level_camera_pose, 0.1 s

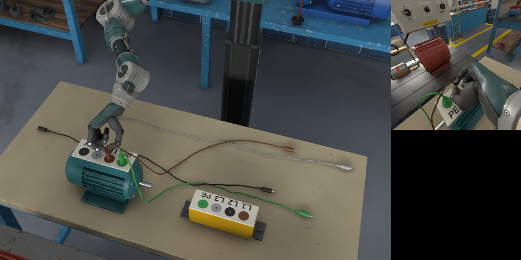R -239 960 773, 16 73 -66, -97 0 -23, 0, tips 18 36 105, 19 55 107, 6 43 73, -10 41 65, -21 39 58. Base. Camera 1163, 0 75 67, 100 0 0
R440740443516573434403500477000t500500500i500500500m500500500r500500500l500500500 B500500500

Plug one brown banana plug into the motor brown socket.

R440742443515574434403500477000t500499502i500502502m500500502r500499501l500500501
